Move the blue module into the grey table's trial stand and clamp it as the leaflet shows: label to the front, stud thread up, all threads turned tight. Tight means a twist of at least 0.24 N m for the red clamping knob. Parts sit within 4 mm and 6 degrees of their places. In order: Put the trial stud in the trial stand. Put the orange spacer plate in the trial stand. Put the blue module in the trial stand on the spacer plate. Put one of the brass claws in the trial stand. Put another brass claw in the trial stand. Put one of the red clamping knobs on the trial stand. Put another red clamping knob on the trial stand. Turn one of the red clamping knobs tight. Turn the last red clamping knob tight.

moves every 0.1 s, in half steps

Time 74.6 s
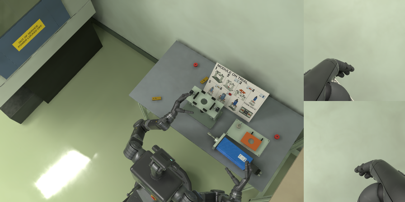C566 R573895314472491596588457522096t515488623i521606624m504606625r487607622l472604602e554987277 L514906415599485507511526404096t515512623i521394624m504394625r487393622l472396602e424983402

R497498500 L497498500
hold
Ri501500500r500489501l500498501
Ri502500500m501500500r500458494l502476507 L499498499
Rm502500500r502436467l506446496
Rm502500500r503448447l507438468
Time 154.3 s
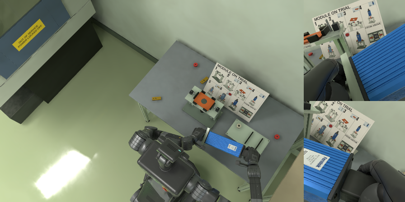C566 R603959346490596525542481589035t514519624i522574625m504564624r488563621l472566609e588897237 L538974379540592501458519411011t515472624i516437624m506455563r490457556l478459551e441967385

R464402555502480473500 L460462511502482473500e459508492
R462398559503480472500e518526536 L463462514503480472500e461508491
R462400559503480472500e522528546 L466462514503480472500t506464484e465506490
R459398559503480472500t505539486m501497499l501500500e526528556 L469462514502480473500e468504487
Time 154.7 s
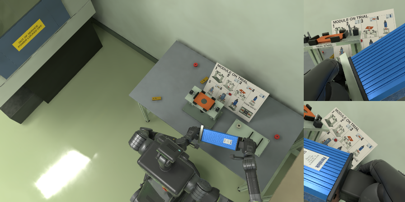C566 R597943357504597526526474593033t515520624i522574625m504562624r488563621l472566609e591902243 L532968382555583508474526407010t514472624i516437624m506455563r490457556l478459551e432968383

R459396559503480472500e526530567 L471462514503480472500e471504487
R455396560503478472500e528526578 L474462517503480472500e475504485
R454398559503478472500e528520587 L477462517503480472500e480506486
R451398559503480472500e527510594 L480460517503480472500e486506486
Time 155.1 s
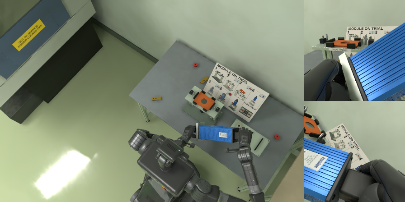C566 R590925369518594529508470595032t516520624i522573625m505562624r488562620l473567609e597908258 L529963386567572518492531405010t514472624i516438624m506455563r490457556l478459551e427969380

R450400557503480472500e524500599 L481460518503480472500e490506487
R447400557503480472500e521490605 L483458520503480472500
R445400559503478472500e517480606 L485458522503480472500t506465484
R445400561505480473500e511470606 L487454527503482475500
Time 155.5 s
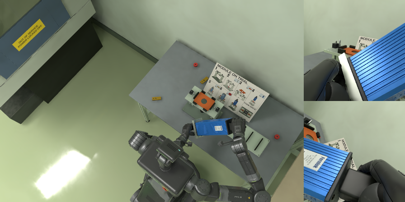C566 R582908380531589534489468594032t516521624i522573625m505562623r488562620l473567609e601907278 L526957390576557529512532406010t513472624i516438624m506455562r490457556l478459551e424970378

R445400564505480473500t503537486i498476493m500499500l500499500e504464610 L490450532503482475500
R444402566505480473500e497456606 L489448538503482475500
R440402567505480473500e490450605 L491448539503482475500
R437402567506480475500t501536486r500498500l500499500e481442602 L491446542505482476500
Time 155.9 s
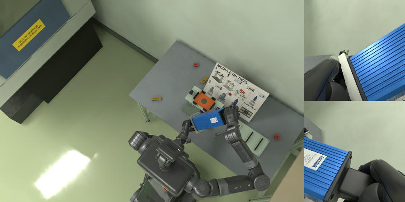C566 R573891394541582540471470591030t518522624i521572625m505562624r488562620l473566609e600899299 L525949398581543540529531409010t513472623i516438624m506455562r490457556l478459551e426970377

R438404565505480476500e474434594 L494446542503482477500
R437404564505480476500 L495442544503480477500
R438406563506480475500t499535487r500502501 L498442544503482477500
R434408561506478475500i499479494m500496498r500503501 L499440545505482476500
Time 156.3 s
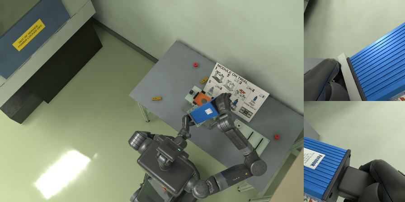C566 R563875407549574547456474586027t518524623i521570625m505561624r488561621l473566609e595886316 L525939407581528552546526415010t513472623i516438624m506455562r490457556l478459551e431970377

R435410560506478475500 L501438547505482479500
R435410560506478475500 L502436548505480479500e548492518
R435414557505480476500i499479493m500499499r500499499 L502436548505482479500e549490522
R435414557505480476500 L505434551503482477500e553488523
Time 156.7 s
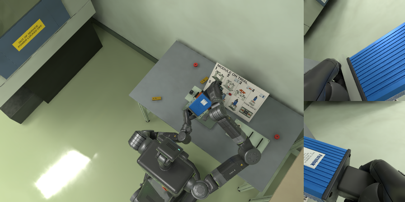C566 R551859420553564556441481578025t517525623i521570625m505559622r488563621l473566609e585874329 L525929418577513563561519423010t513472623i516438624m506455562r490457556l478459551e438969379

R437420556505480476500 L506436552502482479500e555488522
R444432560506480475500t499532488i499480494m500499500r500498500 L513446560503482477500e555484522
R448450564505480473500 L522460565505484479500e552482525
R459472570505482473500 L531480575505484479500e549480525
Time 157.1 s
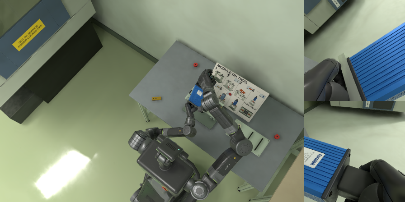C566 R541847433556553564429491570024t516525623i521569624m505560622r488561621l473565609e574865338 L527921430569498572572509431010t513472623i516438624m506454562r490457556l478459551e448967383

R466488572505484476500r500502501 L536490577503486480500e546478525
R478496558503488480500r499504501 L531496564502490484500e539480520
R485496537502492487500 L523492541502494490500e529484516
R493494513502494493500 L512488516500496497500e518490510
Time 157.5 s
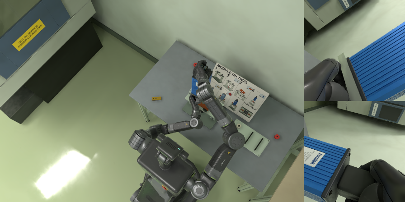C566 R536846447557544569423500564023t515526623i521570624m505560622r487564622l473565609e565863345 L533921444563488577578499437010t513471623i516438624m506454562r490457556l478459551e455964386

Ri499479494r500498499
R500492489
L500486494
hold
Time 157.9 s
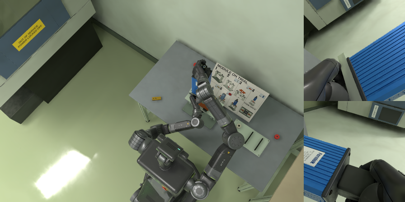C566 R535846447557542571422501563023t515527623i522569624m505560622r487562621l473565609e565863345 L534921444562487578578498438010t513471623i516438624m506454562r490457556l478459551e456963386

R501498496499504501500 L499492499499504504500
R504502496497508503500 L500494497498508507500
R507508496499514504500 L499502496498514507500
R509516494497518506500 L499508496497518508500
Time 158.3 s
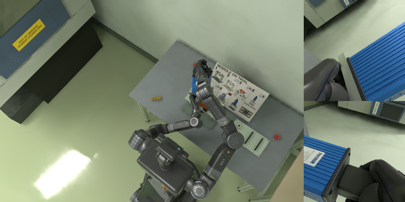C566 R537847447560543568425500566023t515527623i522569624m505560622r487562621l473565609e565863345 L534922445565488575575499434010t513471623i516438624m506454562r490457556l478459551e453964387

R509524494497518506500 L499516496497518508500
R506524494497512503500 L499518496498512507500
R502520493499506501500 L500514494500506506500
R500514492 L503508494
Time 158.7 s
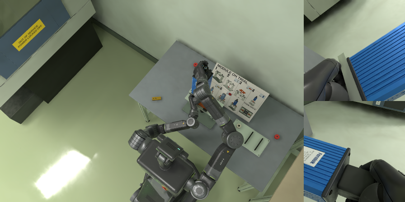C566 R538853448564545562431499572023t514527623i522569624m505560622r487562621l473565609e565865346 L534928444572490569569500428010t513471623i516438624m506454562r490457556l478459551e447965387

R499504490 L501498496
hold
hold
hold
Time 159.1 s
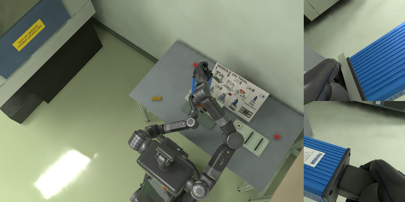C566 R538854447564545562431499573023t514527623i522569624m505560622r487562621l473565609e565866346 L534929444572490569569500428010t513471623i516438624m506454562r490457556l478459551e447965387

L501500496t504473490i504524489
Lt501490498i501509498m500500501
R500498494 Lt499500500i499500500
L500498494t497501500i496499500
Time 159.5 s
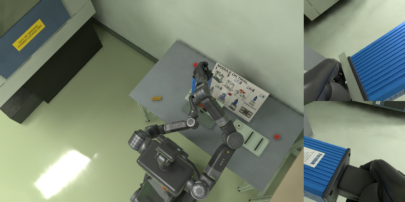C566 R538854447564545562431499573023t513527623i522569624m505560622r487562621l473565609e565866346 L534929444572490569569500428012t514472624i517437625m506454562r490457556l478459551e447965386

L499508496i499500499
L493514487e487502501
L483514477
Rt503529489m500498499l500499500 L474510464t502495499i500504499m500502511r500503510l501502509
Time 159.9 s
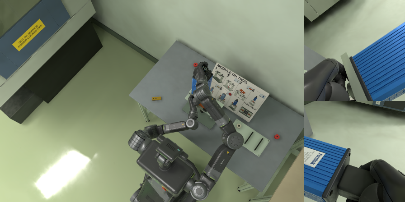C566 R538854447564545562431499573023t513527623i522570624m505560622r487562621l473565609e565866346 L533930443572490569569501428017t513474624i516432625m506454562r490457556l478459551e445966386

L470506457t503485497i502516496m500502509r500502508l501502507
L470502457t504473492i504529491m500501505r500501504l501501504
L478502466t504465485i506539482m500500497r500500497l500500498
L490502479t503479491i504524489m500500497r500500497
